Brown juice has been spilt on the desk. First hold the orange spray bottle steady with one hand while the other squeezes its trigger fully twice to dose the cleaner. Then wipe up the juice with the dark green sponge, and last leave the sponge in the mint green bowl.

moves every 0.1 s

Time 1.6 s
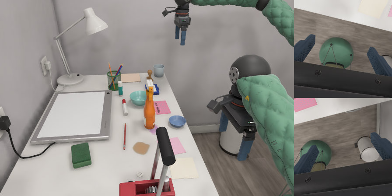C530 R542581538500600500488500599110e663532577 L561607369500600500488500599110e598604261

R501498499 L501499499
R502496499 L501497499
R502491499e494490497 L501491499e499495503
R502483499e494483497 L501484500e499487503
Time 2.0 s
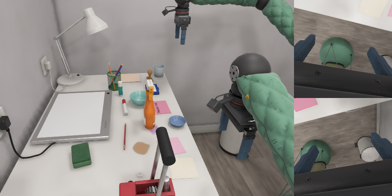C530 R542579538500600500488500599110e663531577 L561605369500600500488500599110e598603261

R501476499e493476497 L502477500e498480503
R502471499e493474496 L502472499e498477503
R502474500e493475496 L501473499e498479503
R501477500e493476497 L501477499e498481503
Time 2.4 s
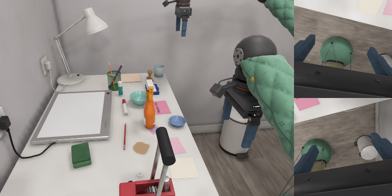C530 R542569538500600500488500599110e663522577 L561595369500600500488500599110e597594261

R501476499e493475497 L501477499e499480503
R501474499e493474497 L501475499e499479503
R502473499e494473497 L501474499e498477503
R502476499e493475497 L501477499e499479502
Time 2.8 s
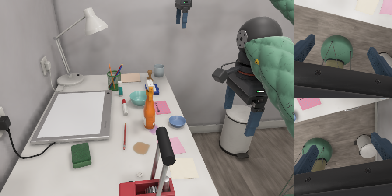C530 R542559538500600500488500599110e663512577 L561585369500600500488500599110e597584261

R502477499e493476497 L501478499e499480502
R501477499e493476497 L501477500e498480503
R501477499e493475497 L501477500e498480503
R502481499e493477498 L502481499e499483502
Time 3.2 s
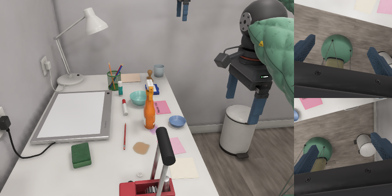C530 R542551538500600500488500599110e663503577 L561576369500600500488500599110e597575261

R502488499e493483498 L502489499e500490501
L501495499
hold
hold
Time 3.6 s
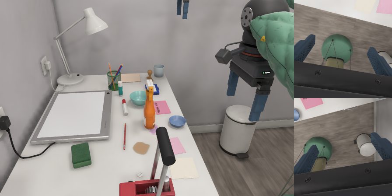C530 R542549538500600500488500599110e663500577 L561575369500600500488500599110e598572261

hold
L502498499
R504499498500500501500 L501499500501501501468
R508503497500500502500 L498501503501502502500e499496500
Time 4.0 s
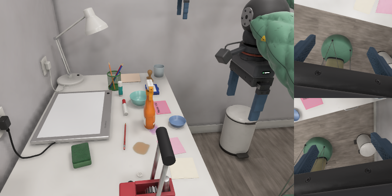C530 R542549538499600500488500599110e663500577 L561575369499600501488499599098e598572261

R515511495500500504500 L493505509502503505460e499491499
R522521491500501507500 L488509515503506508460e498487501
R524527487499501508500 L486511518504508510460e499487499
R520526486499500508500 L486511517504507510460e499486500
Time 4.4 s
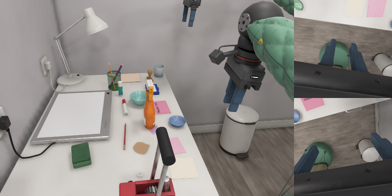C530 R550559534490599499489500599110e671514584 L555579376489599505497495600019e598567260

R517524485499500507500 L486510514504507509471e500488498
R514522485500501506500 L486509514504507509500e498497503
R512531479500501508500e509519506 L483512517505508511500
R510537474499501510500e511503502 L480514523505509512500
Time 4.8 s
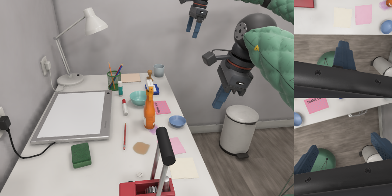C530 R554571527479598499490499599110e675530589 L548585383476596512509490599000e598565260

R506540470499500511500e504514503 L478516524506510514500
R499541467499500511500e491531504 L477516526506511515500e496528512
R492541464499501512500e479546504 L476517527506512515500e497534512
R487540463499501512500 L476516527506511515500
